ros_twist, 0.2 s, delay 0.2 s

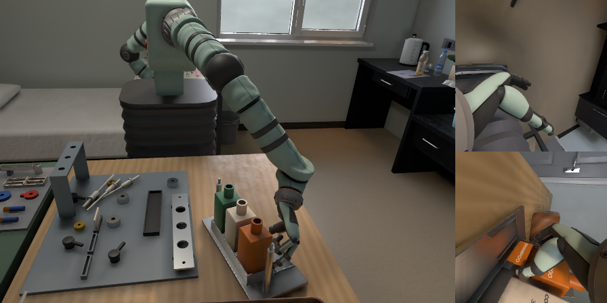R 174 -780 930, -69 -19 -69, 27 -96 0, 35, tips 10 6 104, 12 70 105, 5 37 53. L 145 240 811, 82 -57 -10, -7 -27 96, 81, tips 13 10 103, 18 -89 104, 3 -90 105. Base. Camera -23 -1283 1469, 16 87 -47, 99 -16 4

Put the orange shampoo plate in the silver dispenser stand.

right_twist: {linear: {x: 0.005, y: 0.000, z: 0.016}, angular: {x: 0.00, y: 0.00, z: 0.00}}
right_gripper: {position: 0.036}
right_thumb: {thumb_x: 0.000, thumb_y: 0.000, thumb_z: 0.000}
right_index: {index_x: 0.000, index_y: 0.000, index_z: 0.000}
right_middle: {middle_x: 0.000, middle_y: 0.000, middle_z: 0.000}
left_twist: {linear: {x: 0.000, y: 0.000, z: 0.000}, angular: {x: 0.00, y: 0.00, z: 0.00}}
left_gripper: {position: 0.081}
left_thumb: {thumb_x: 0.000, thumb_y: 0.000, thumb_z: 0.000}
left_index: {index_x: 0.000, index_y: 0.000, index_z: 0.000}
left_middle: {middle_x: 0.000, middle_y: 0.000, middle_z: 0.000}
cmd_vel: {linear: {x: 0.000, y: 0.000}, angular: {z: 0.00}}
